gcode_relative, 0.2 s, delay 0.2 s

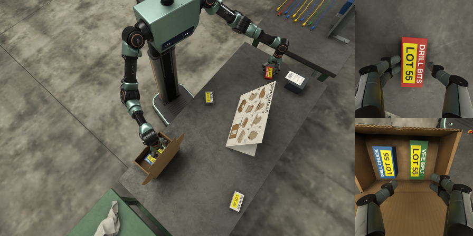R 523 -440 928, 6 6 -100, -34 94 4, 67, tips 0 -43 145, 12 42 147, -12 41 147. L 490 583 828, 11 -14 -98, -77 -64 1, 55, tips 0 37 146, 12 -36 147, -12 -36 147. Base. Camera 871 -482 2093, -36 20 -91, 59 81 -6

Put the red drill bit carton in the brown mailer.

T1 G91 G1 X0.0 Y0.0 Z0.0 A0.0 B0.0 C0.0 S67.4
T2 G91 G1 X0.4 Y0.4 Z-0.8 A0.0 B0.0 C0.0 S32.3
T2 M100 (thumb) 0.0 -2.5 -0.5
T2 M100 (index) 0.0 1.4 0.0
T2 M100 (middle) 0.0 -0.9 -1.0
